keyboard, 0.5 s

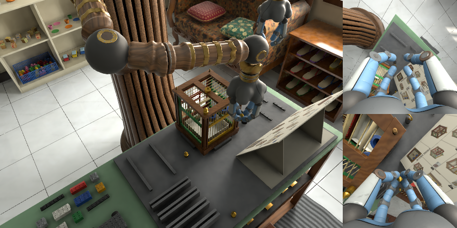R 210 720 645, 0 100 -1, 56 -1 -83, 8, tips 0 -14 178, 13 1 178, 0 14 178, -14 0 178. L 378 632 1003, 0 100 0, 86 0 51, 36, tips 0 28 179, 28 0 179, 0 -28 179, -28 1 178. Base. Camera 973, -5 73 68, 100 7 0

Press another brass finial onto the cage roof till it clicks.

R> d12 r52 w82 q1 x8 L> x1
